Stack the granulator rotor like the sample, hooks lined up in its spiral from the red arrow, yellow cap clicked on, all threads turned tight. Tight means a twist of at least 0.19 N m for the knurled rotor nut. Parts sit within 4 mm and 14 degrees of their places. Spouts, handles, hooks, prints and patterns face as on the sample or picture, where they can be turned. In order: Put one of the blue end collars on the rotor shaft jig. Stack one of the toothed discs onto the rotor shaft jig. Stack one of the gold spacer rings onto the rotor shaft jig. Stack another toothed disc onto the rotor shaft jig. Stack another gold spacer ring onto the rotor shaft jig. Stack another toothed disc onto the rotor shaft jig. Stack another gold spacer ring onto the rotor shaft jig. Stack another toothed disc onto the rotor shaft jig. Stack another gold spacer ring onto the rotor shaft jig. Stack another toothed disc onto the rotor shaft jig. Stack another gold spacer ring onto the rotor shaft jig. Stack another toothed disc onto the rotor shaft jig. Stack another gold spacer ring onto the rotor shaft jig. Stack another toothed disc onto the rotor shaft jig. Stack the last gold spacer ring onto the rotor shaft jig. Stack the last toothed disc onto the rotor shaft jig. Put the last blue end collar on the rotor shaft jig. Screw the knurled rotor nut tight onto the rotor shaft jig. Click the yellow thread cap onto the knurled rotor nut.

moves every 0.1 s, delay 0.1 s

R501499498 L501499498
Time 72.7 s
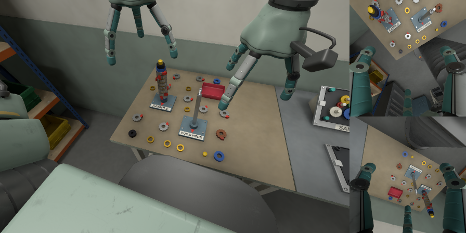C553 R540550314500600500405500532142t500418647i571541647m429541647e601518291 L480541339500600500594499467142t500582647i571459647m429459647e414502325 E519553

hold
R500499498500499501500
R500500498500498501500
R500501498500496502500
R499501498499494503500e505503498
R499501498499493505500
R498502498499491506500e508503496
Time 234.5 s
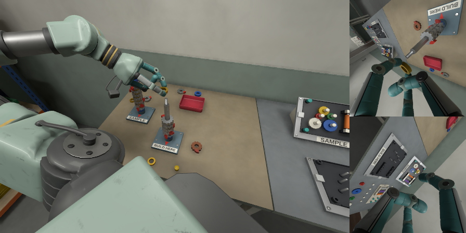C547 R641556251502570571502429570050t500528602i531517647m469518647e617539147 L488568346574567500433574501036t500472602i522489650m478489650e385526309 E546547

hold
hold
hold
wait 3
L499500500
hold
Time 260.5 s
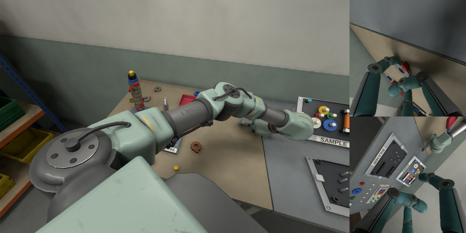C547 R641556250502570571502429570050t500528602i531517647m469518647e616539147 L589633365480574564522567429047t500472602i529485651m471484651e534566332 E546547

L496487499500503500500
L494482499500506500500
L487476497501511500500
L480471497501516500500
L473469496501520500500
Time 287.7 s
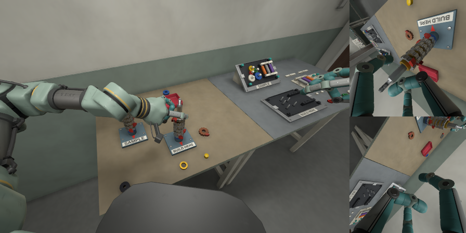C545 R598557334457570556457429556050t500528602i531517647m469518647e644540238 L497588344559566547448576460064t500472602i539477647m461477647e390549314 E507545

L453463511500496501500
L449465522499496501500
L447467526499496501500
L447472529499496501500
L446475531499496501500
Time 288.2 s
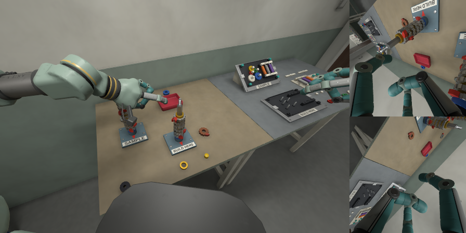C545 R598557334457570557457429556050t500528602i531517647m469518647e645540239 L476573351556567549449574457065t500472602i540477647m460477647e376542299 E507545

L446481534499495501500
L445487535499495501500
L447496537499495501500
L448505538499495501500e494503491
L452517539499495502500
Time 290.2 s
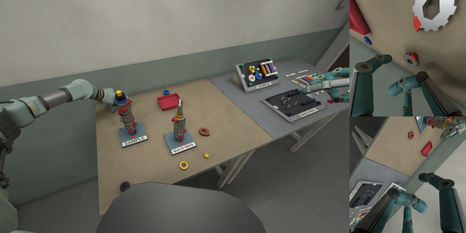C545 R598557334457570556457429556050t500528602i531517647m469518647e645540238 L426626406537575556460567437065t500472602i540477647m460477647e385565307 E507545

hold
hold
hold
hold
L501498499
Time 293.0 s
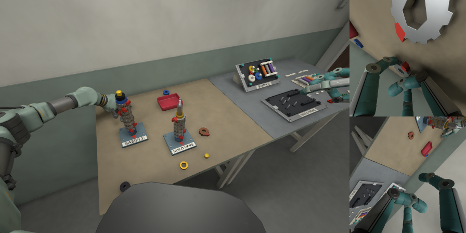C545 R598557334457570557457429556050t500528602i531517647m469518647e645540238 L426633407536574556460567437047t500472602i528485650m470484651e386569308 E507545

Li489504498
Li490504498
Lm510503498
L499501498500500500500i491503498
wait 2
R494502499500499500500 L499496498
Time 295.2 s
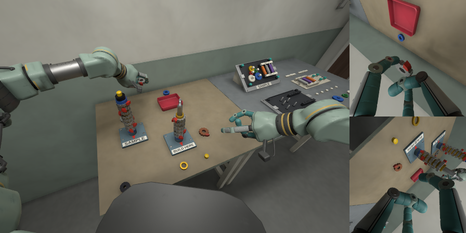C545 R546598332444568546447427543050t500528602i531517647m469518647e637550268 L461588399524572565475570433046t500472602i528487651m470486651e393542315 E507545

R453536482501495501500 L541472456500493499500
R453535480501495500500 L540474453500494499500
R454536478500495500500 L539476450500494500500
R455535476500495501500 L539478449501494500500
R459533475501496501500 L539481448501494500500
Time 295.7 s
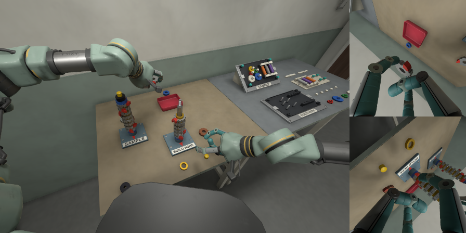C545 R525615324440568542444426539050t500528602i531517647m469518647e626567282 L478577380518571568482570431046t500472602i528487651m470486651e402530319 E507545

R464529475501496501500 L538483447501494499500
R475523480 L537485446500494500500
R485517487500498500500e488519506 L537486447500494500500
R493509493e494508504 L535489449500495500500
L532492454501495499500
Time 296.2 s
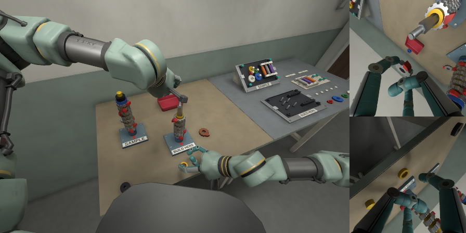C545 R513626315437567540444426536050t500528602i531517647m469518647e619580286 L495570357512570570488571431046t500472602i528487651m470486651e422513322 E507545

L524496464
L515499476500497500500
L507500487
hold
R499499499
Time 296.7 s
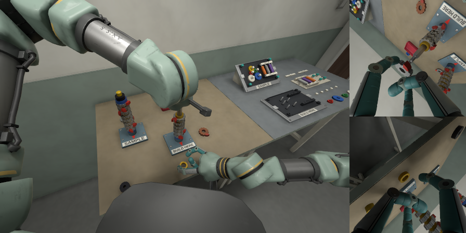C545 R512626315437567539443426536050t500528602i531517647m469518647e618580286 L504569345509569571491572431046t500472602i528487651m470486651e435504320 E507545

hold
hold
hold
hold
L499499499
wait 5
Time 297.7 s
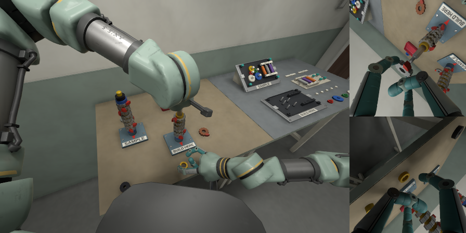C545 R512626315437567539443426536050t500528602i531517647m469518647e618580286 L504569345509570571491572431046t500472602i528487651m470486651e435504320 E507545

R499503499 L499500497499500500500
R500508498 L499503497497500499500
R500514497 L500508496
R500516497 L500514497497499500500
R499515498 L500519498
R499511499 L499523498
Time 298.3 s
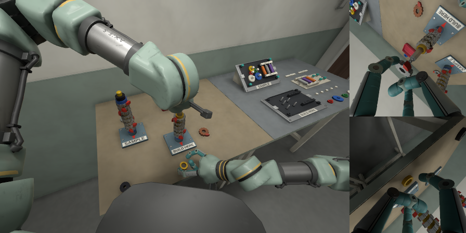C545 R512631315437567539443426536050t500528602i531517647m469518647e618584284 L504573344509572569492569428046t500472602i528487651m470486651e436506322 E507545

L499525499
L499527499
L499527499
L499526498
L499520498
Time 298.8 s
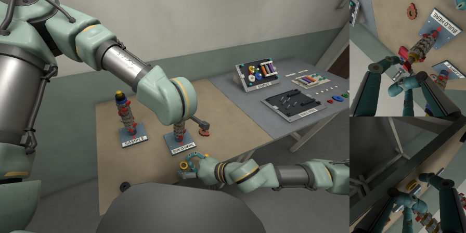C545 R512634315437567539443426536050t500528602i531517647m469518647e618585284 L504585344508572568492569428046t500472602i528487651m470486651e439514326 E507545

L499514498
L499507499
hold
hold
hold
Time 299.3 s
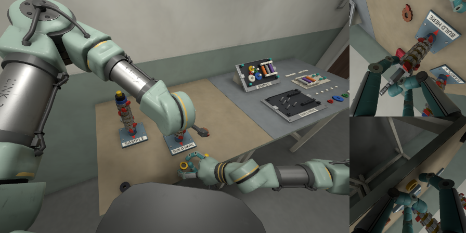C545 R512634314437567539443426536050t500528602i531517647m469518647e618585284 L504590344508572568492569428046t500472602i528487651m470486651e440517327 E507545

R500499499 Li510494500m489494500
Li511494501
Li512493501m488493501
Li507495499m493495499
Li504495498m497496498
R499499499 Li504495498m498496498
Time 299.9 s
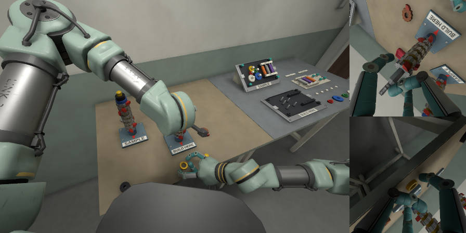C545 R512634314437567539443426536050t500528602i531517647m469518647e618585283 L504590344508572568492569428065t500472602i540480651m458478651e440517327 E507545

Li502497498m499498498
Li500499498m501499498
Li499500498m502500498
Li499500498m502501498
Li499500499
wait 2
Ri495498500m505498500
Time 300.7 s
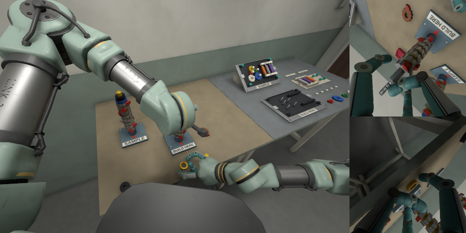C545 R512634314437567539443426536050t500528602i531517647m469518647e618585283 L504590344508572568492569428065t500472602i541476647m460477646e440517327 E507545

Ri497499501m503499501
Ri497499501m503498501
Ri497498501m503498501
Ri497498501m503498501
Ri497498501m503498501
Ri497498501m503498501
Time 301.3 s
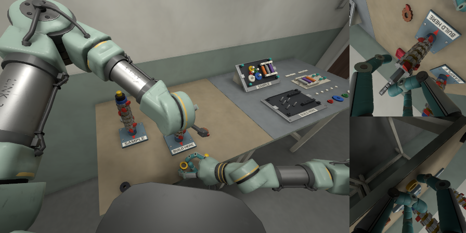C545 R512634314437567539443426536043t500528602i526515648m474515649e618585283 L504590344508572568492569428065t500472602i541476647m460477646e440517327 E507545

Ri497498501m503498501
Ri497498501m503498501
Ri497498501m503498501
hold
Ri496497500m504497500
hold
L499498498t500511517i488507500m512507500
L499495495t500543539i493504500m507504500
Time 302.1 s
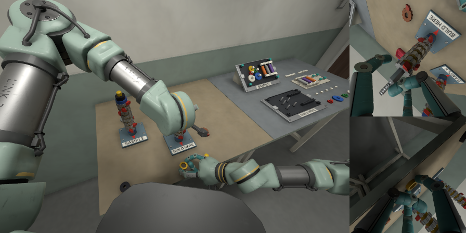C545 R512633315437567540444425536038t500528602i522513651m477513651e618585283 L504590344508572568492569428065t500472603i540477647m460477646e440517327 E507545

R499500499 L498489490t500561540
R499496499 L497478483499498500500t500547524
R499491499 L496470478497496500500t500535512
R499483501 L494458491495490500500t500518503e496463480
R500474504 L490453506493485500500t500507500e488467480
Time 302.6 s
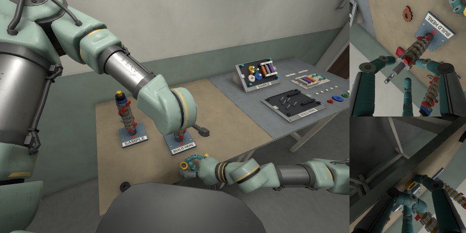C545 R512632314437567539443426536036t500528602i522511651m477512651e618584284 L503582339507573568494568427059t500535647i534481647m467481646e441506322 E507545

R501462511i497500500m503500500 L482458525491481500500e478480486
R502451517i496499500 L475469537491480499500t500499500e475494493
R502442522m504499500 L468485543491480499500
R502439524 L465497544491480498500
R503436524 L464506542491480498500
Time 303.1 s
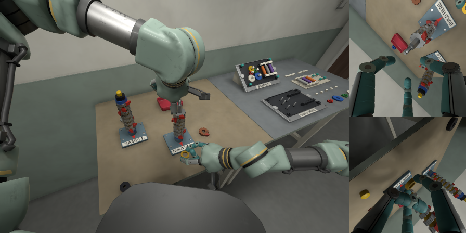C545 R513613321437567539443426536036t500528602i522511652m477511652e620565291 L493569352489582556517557420061t500539647i534481647m467481646e431502318 E507545

R503435523 L463512539492480497500
R502434521e498439503 L463516536492480497500
R500435520e495440501 L463520533492480496500
R496435521 L463523530493480496500
R492439523 L463525527493480495500
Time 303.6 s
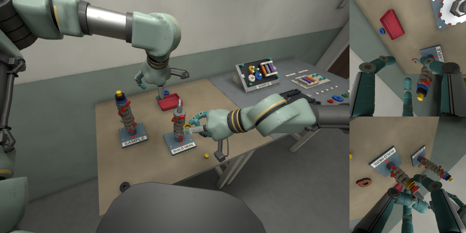C545 R515585331437567539443426536035t500528602i522511652m478511652e619538292 L477575368479589539544545422061t500539647i534481647m467481646e424510321 E507545

R485450530 L464526525493480495500
R481464534 L465528522493480494500
R482482531 L466530520494480494500
R488495522 L466530518494480493500
R494501511501500500500 L466531515495480493500
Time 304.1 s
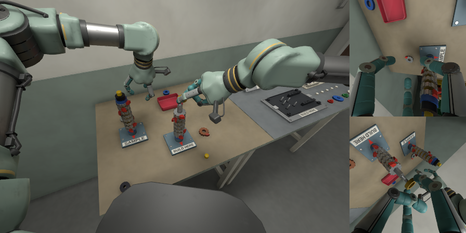C545 R508568344437567539443426536035t500528602i522511652m478511652e611528297 L462588378477595522569532436061t500539647i534481647m467481646e419520324 E507545

L467531512495480493500
L468531509496480493500
L469531507496480492500
L469533505496480491500
L470534503496480491500
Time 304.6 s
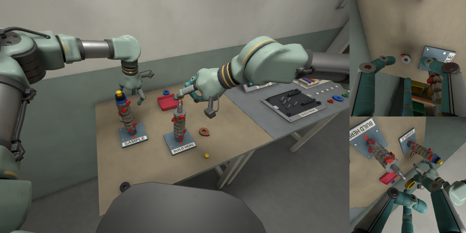C545 R507569346437567540443426535035t500528602i522511652m478511652e610529298 L447603383484598508589518459061t500539647i534481647m467481646e412531324 E507545

L471534500497480491500
L473533498498480492500
L476531495499481492500
L480527494499484493500
L486521495500488494500
